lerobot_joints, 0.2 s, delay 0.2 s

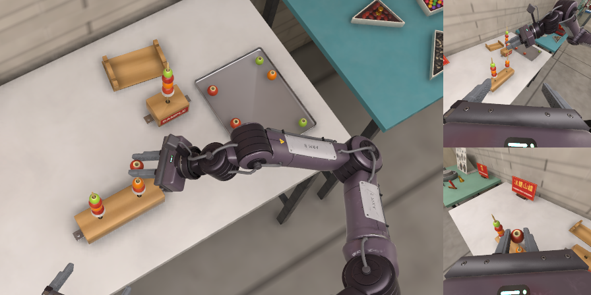R joints 59 54 -40 113 -61 -24 -83, 609 -146 1093, 73 40 -55, 48 -88 0, 27. L joints 84 65 -57 113 -61 30 -95, 488 102 1174, 21 -81 -54, -95 -29 8, 110. Torso joints 702. Base. Camera 253 191 2405, 17 -35 -92, -78 -62 9
{"right_j1.pos": 59.0, "right_j2.pos": 54.3, "right_j3.pos": -40.5, "right_j4.pos": 112.9, "right_j5.pos": -61.2, "right_j6.pos": -24.0, "right_j7.pos": -83.2, "right_grip.pos": 24, "left_j1.pos": 84.3, "left_j2.pos": 65.1, "left_j3.pos": -56.6, "left_j4.pos": 113.0, "left_j5.pos": -60.5, "left_j6.pos": 30.1, "left_j7.pos": -94.9, "left_grip.pos": 100, "t1.pos": 701.9, "forward.pos": 0.0, "left.pos": 0.0, "turn_left.pos": 0.0}

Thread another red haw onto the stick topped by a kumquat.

{"right_j1.pos": 54.8, "right_j2.pos": 55.4, "right_j3.pos": -41.6, "right_j4.pos": 113.4, "right_j5.pos": -55.7, "right_j6.pos": -25.1, "right_j7.pos": -86.6, "right_grip.pos": 23, "left_j1.pos": 84.3, "left_j2.pos": 65.1, "left_j3.pos": -56.6, "left_j4.pos": 112.9, "left_j5.pos": -60.5, "left_j6.pos": 30.1, "left_j7.pos": -95.0, "left_grip.pos": 100, "t1.pos": 701.9, "forward.pos": 0.2, "left.pos": 0.0, "turn_left.pos": 0.0}
